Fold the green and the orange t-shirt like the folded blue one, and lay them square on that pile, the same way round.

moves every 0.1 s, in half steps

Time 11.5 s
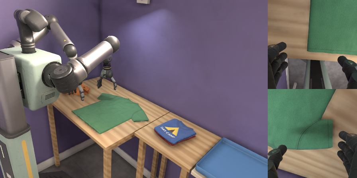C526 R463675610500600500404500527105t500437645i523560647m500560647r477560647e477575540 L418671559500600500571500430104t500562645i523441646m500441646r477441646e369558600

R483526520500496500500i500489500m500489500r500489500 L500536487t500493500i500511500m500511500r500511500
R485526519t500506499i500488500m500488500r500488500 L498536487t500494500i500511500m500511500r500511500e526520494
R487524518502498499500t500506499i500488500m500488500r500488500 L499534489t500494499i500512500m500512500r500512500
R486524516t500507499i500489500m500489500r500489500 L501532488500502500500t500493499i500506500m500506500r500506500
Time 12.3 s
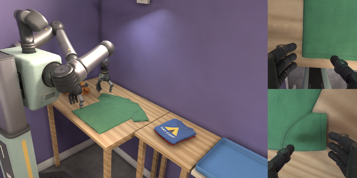C526 R458685618500600500403500523069t500454645i523540646m500540646r477540646e468584548 L418685555500600500571500429068t500546645i523461646m500461646r477461646e379567599

R491514509t500510500i500492500m500492500r500492500 L498518492t500490500i500512500m500512500r500512500
R493510508500498500500t500510500i500490500m500490500r500490500 L500514496t500491500i500511500m500511500r500511500
R494508505t500511500i500489500m500489500r500489500 L500510496t500490500i500511500m500511500r500511500
R496506502t500512500i500489500m500489500r500489500 L498506496t500489500i500505500m500505500r500505500
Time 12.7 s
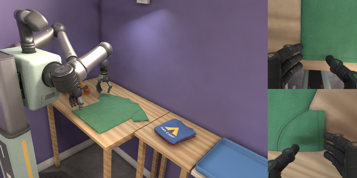C526 R456688620500600499403500523047t500465645i523529647m500529647r477529647e466587550 L419688554500600499571500429045t500536645i523474646m500474646r477474646e381570599

Rt500512500i500495500m500495500r500495500 Lt500488500i500505500m500505500r500505500
Rt500505500i500495500m500495500r500495500 Lt500495500
Rt500505500 Lt500486496i500509498m500509498r500509498
Rt500507498i500496499m500496499r500496499 Lt500499500i500501500m500501500r500501500
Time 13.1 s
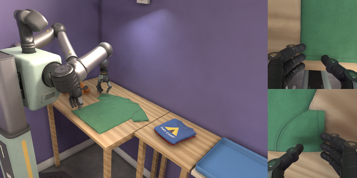C526 R456688619500600499403500522033t500473645i523524647m500524647r477524647e465587550 L418688554500600500571500429028t500525644i523480646m500480646r477480646e381570599

Rt500516495i500492498m500492498r500492498 Lt500499500
Rt500502500i500500501m500500501r500500501 Lt500501502
Ri500502501m500502501r500502501 L499498498
hold
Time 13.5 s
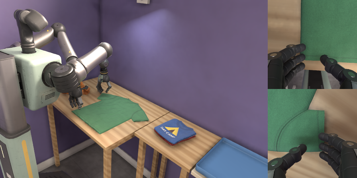C526 R456688620500600499403500522026t500478644i523522647m500522647r477522647e465587550 L419688554500600500571500429030t500525645i523478646m500478646r477478646e381570599

hold
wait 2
R499502498 L498502496
R499508498t500499500 L498508496
R498514496 L496514497
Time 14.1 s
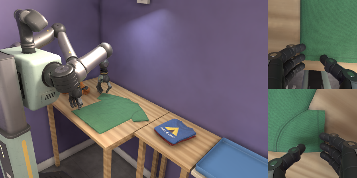C526 R456689620500600499403500523029t500476645i523523647m500523647r477523647e465588551 L418689554500600500571500429030t500525645i523478646m500478646r477478646e382571599

R498518496 L497520499
R499520498 L499522498
R499522498 L498522496
R499516498 L496516497
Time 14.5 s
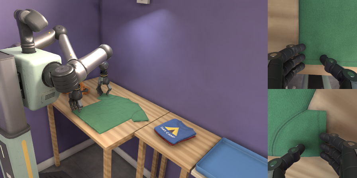C526 R456694619500600499403500522030t500475645i523523647m500523647r477523647e465591551 L418694554500600499571500429030t500525645i523478646m500478646r477478646e384574599

R499510498 L497510499
L499504498
hold
hold
hold
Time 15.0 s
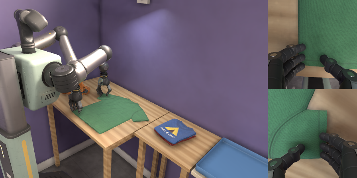C526 R456695620500600499403500522030t500475645i523523647m500523647r477523647e465592551 L418695554500600499571500429030t500525645i523478646m500478646r477478646e384576600

hold
R499502498 L499502498
R498504496 L499504498
hold
R499500498
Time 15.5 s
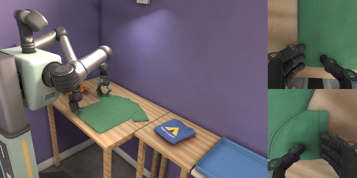C526 R456696620500600499403500523030t500475645i523523647m500523647r477523647e465592552 L418696554500600499571500429030t500525645i523478646m500478646r477477646e384576600

hold
hold
R499502498 L499502498
L500504500
R499502498
